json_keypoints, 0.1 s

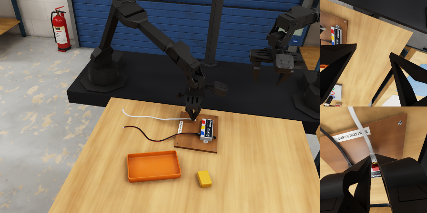R 308 -36 40, 4 12 -99, -100 -3 -4, 9. L 274 186 203, -3 -1 -100, -5 100 -1, 66. Camera 1111 -23 707, -78 -13 -62, -18 98 2
{"right": {"points": [303.1, -50.6, 159.0, 322.3, -35.5, 40.6, 293.4, -36.5, 39.4]}, "left": {"points": [277.7, 187.4, 322.7, 272.0, 228.7, 202.2, 276.0, 142.8, 203.3]}}

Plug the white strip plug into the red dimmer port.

{"right": {"points": [306.4, -49.4, 154.6, 319.3, -34.8, 35.7, 299.3, -35.5, 35.2]}, "left": {"points": [277.7, 187.2, 322.6, 272.1, 228.4, 202.2, 275.9, 142.5, 203.3]}}
